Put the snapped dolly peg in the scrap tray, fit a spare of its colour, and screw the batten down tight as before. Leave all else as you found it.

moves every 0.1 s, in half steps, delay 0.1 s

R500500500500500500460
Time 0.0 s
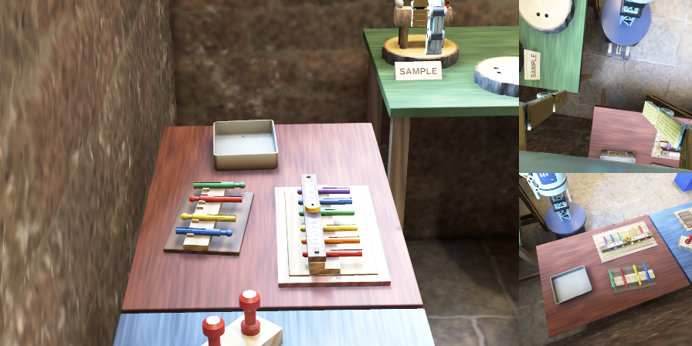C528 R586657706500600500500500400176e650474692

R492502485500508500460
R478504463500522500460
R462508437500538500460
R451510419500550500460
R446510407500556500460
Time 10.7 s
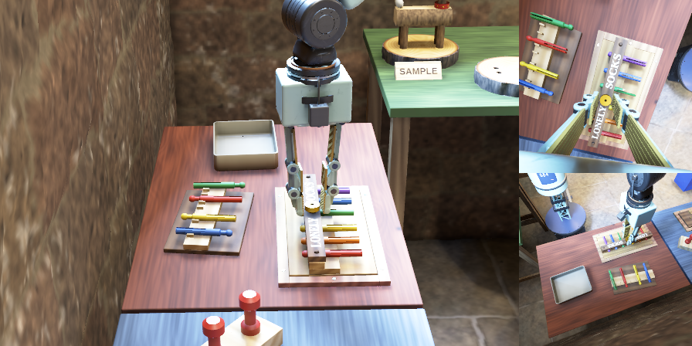C528 R518691591500600500600500505035e601529624

R500500500500582500500
R500500500500580500500
R500500500500582500500
R500500500500582500500
R500500500500582500500
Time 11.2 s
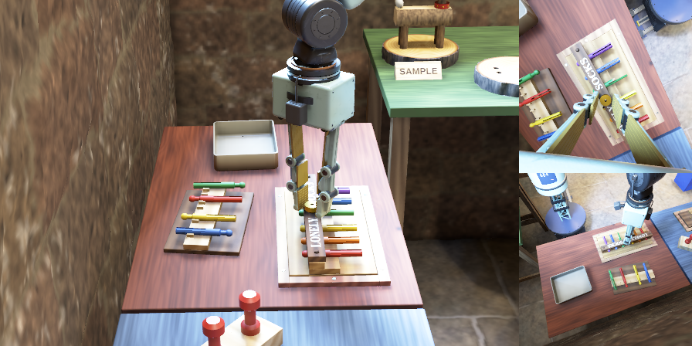C528 R518691591500600500575500434035e601529624

R500500500500582500500
R500500500500582500500
R500500500500582500500
R500500500500582500500
R500500500500582500500
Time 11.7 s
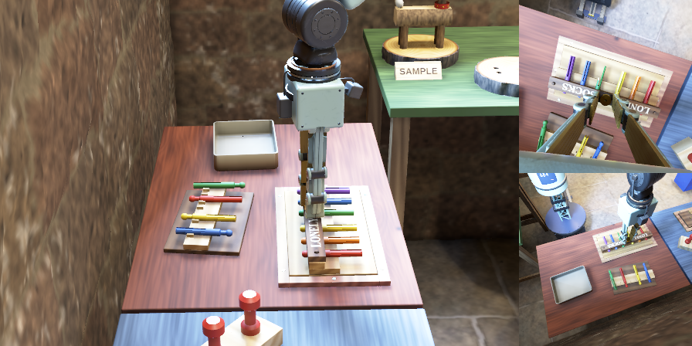C528 R518691591500600500508500400035e601529624

R500500500500582500500
R500500500500582500500
R500500500498582499500
R500500500498582499500
R500500500500582500500
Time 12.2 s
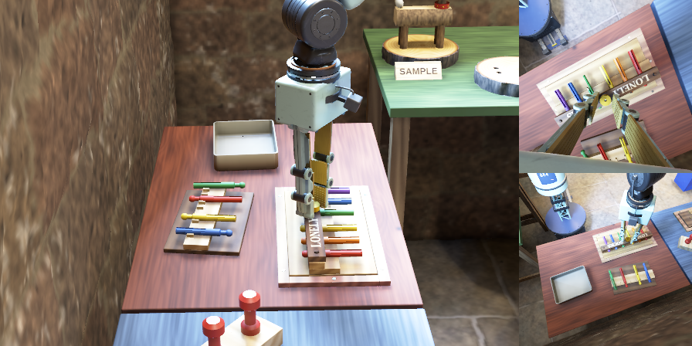C528 R518691591500600500430500428035e601529624

R501500498500580500500
R500500500500580500500
R500500500500582500500
R500500500500582500500
R500500500500582500500
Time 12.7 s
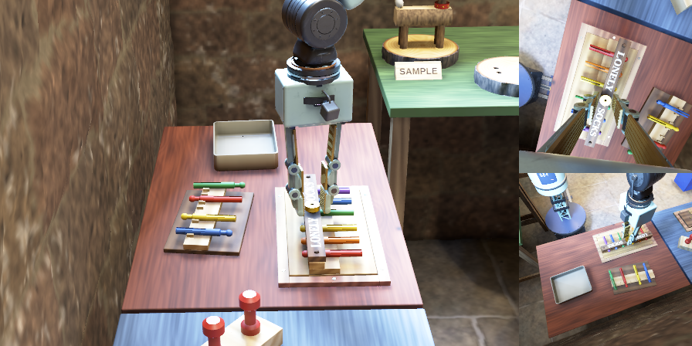C528 R518691591500600500400500496035e601529624

R500500500500582500500
R500500500500582500500
R500500500500582500500
R500500500500582500500
R500500500500582500500
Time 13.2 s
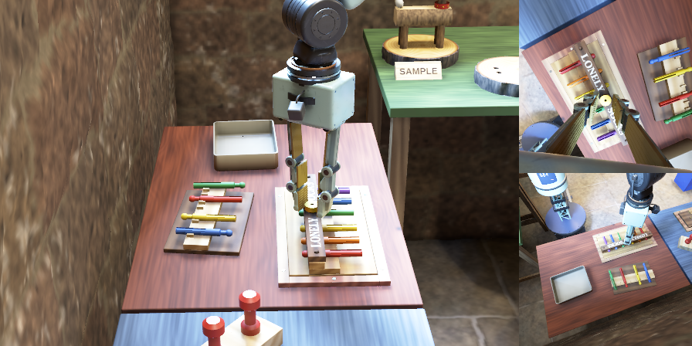C528 R518691591500600500421500561035e601529624

R500500500500560500500
R500500500500528500500
hold
hold
R500500500500496500486
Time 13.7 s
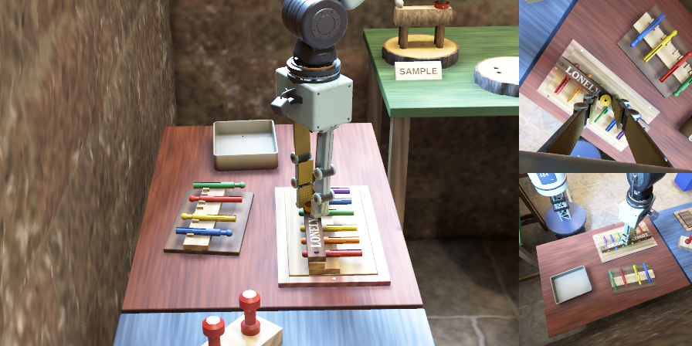C528 R518691591500600500448500585035e601529624

R500500500500488500500
R500500500500462500500
R500500500500434500500
R500498500500420500500
R500498500500418500500
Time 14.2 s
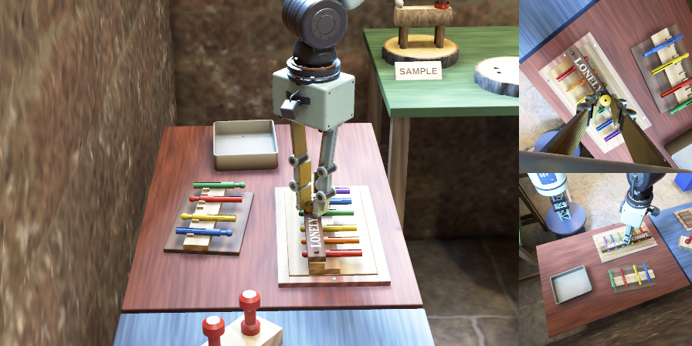C528 R518691591500600500422500562026e601529624

R500498500500418500500
R500498500500418500500
R500498500500418500500
R500498500500418500500
R500498500500418500500
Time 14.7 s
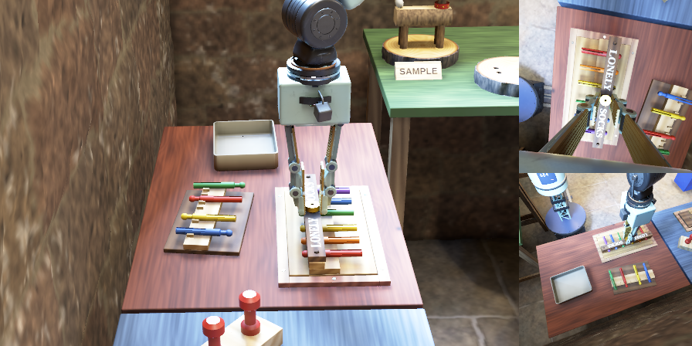C528 R518691591500600500401500490026e601529624

R500498500500418500500
R500498500500418500500
R500498500500418500500
R500498500500418500500
R500498500500418500500
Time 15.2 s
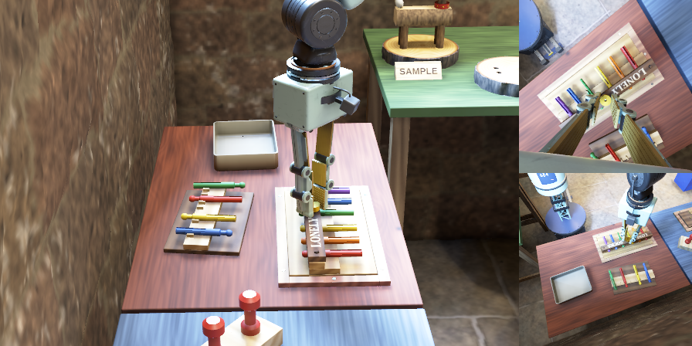C528 R518691591500600500436500423026e601529624

R500498500500418500500
R500498500500418500500
R500498500500418500500
R500498500500418500500
R500498500500418500500
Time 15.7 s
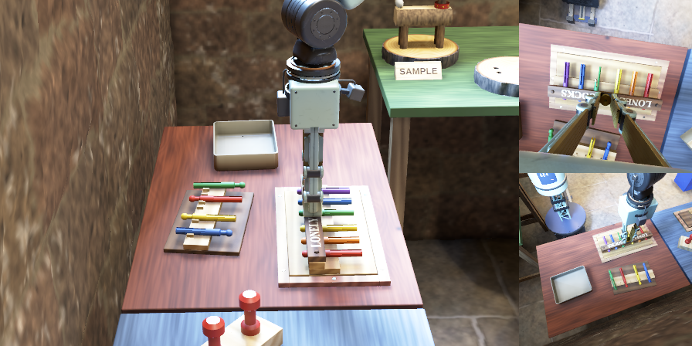C528 R518691591500600500508500400026e601529624

R500498500500420500500
R500498500500418500500
R500498500500418500500
R500498500500418500500
R500498500500418500500
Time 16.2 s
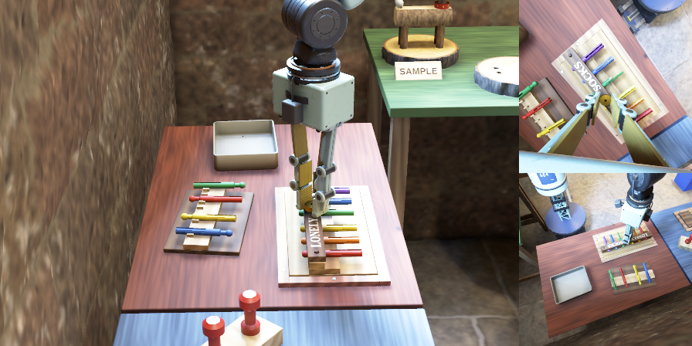C528 R518691591500600500575500433026e601529624

R500498500500418500500
R500498500500418500500
R500498500500418500500
R500498500500418500500
R500498500500418500500
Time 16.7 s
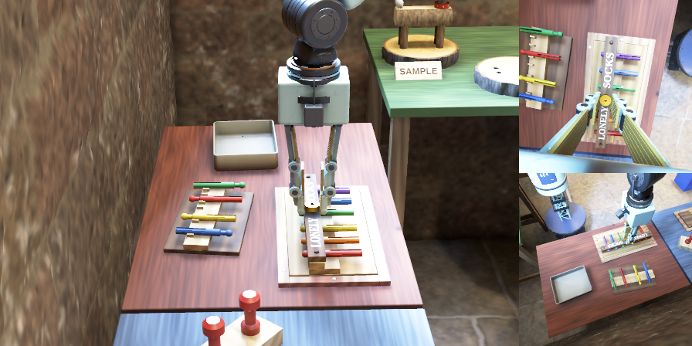C528 R518691591500600500600500504026e601529624

R500498500500418500500
R500498500500418500500
R500498500500418500500
R500498500500418500500
R500498500500418500500
